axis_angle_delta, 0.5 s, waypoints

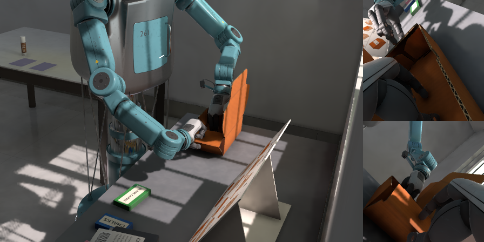R 478 -157 63, 4 68 -73, -12 73 67, 14, tips 16 26 124, 15 68 125, 6 43 74. L 431 11 18, 7 2 -100, -37 93 -1, 19, tips 15 -23 124, 15 -69 125, 6 -44 74. Base. Camera 1202 -1305 763, -52 74 -42, 80 59 5

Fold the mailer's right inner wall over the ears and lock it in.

right position: -0.9 4.5 0.4; rotation: -0.48 0.47 0.74 11.6; gripper: 1.4; thumb: -0.1 0.0 0.0; index: 0.0 0.0 0.1; middle: 0.0 0.0 0.0
left position: 0.0 0.2 -1.0; rotation: -0.97 -0.23 -0.04 0.4; gripper: 0.4; thumb: 0.0 -0.4 0.0; index: 0.0 0.0 0.1; middle: 0.0 0.0 -0.1
base: 0.0 0.0 0.0
